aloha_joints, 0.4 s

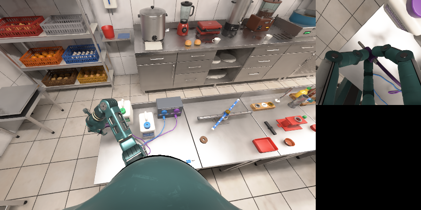R joints -34 27 90 51 -97 114, 409 355 166, -2 22 -98, 42 -89 -20, 10, tips 0 -8 147, 14 8 151, -14 8 150. Torso joints 741. Base. Camera 105 2 829, 61 1 -79, 2 -100 0
[-0.590, 0.473, 1.574, 0.884, -1.698, 1.984, 0.07, 0.000, -0.008, 0.147, 0.014, 0.008, 0.151, -0.014, 0.008, 0.150, 0.741, 0.000, 0.000, 0.000]

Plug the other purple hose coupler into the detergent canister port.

[-0.746, 0.852, 1.214, 0.483, -1.849, 1.912, 0.00, 0.000, -0.004, 0.144, -0.012, -0.002, 0.134, 0.012, -0.002, 0.133, 0.741, 0.000, 0.000, 0.000]
